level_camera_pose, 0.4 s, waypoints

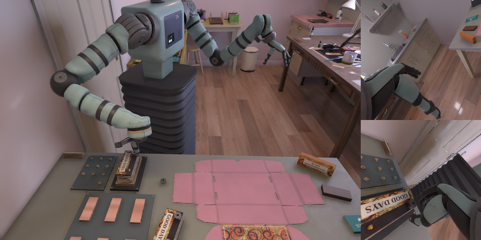R -193 602 672, 0 100 0, -37 0 93, 35, tips 12 16 104, 20 63 105, 5 63 105. L 456 403 1061, 0 100 0, -92 0 40, 81, tips 13 10 103, 18 -89 104, 3 -90 105. Base. Camera 1519, -1 57 82, 100 3 0
R452650418500600500463500593035t500500500i500500500m500500500 L614601515500600500408500540081t500500500i500500500m500500500 B500500500

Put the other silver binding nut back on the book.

R474653400501600500496500600035t500499500
